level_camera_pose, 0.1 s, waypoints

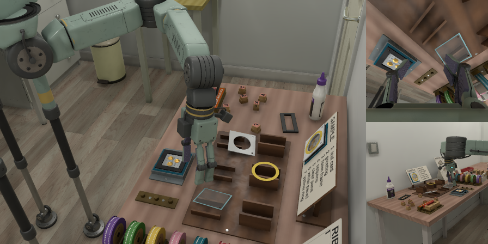R -15 640 655, -12 98 -14, 45 -8 -89, 80. Base. Camera 1391, -4 61 79, 100 7 0
R496660414488598486545492411080 B500500500

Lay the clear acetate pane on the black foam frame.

R502660408488597480563492423080
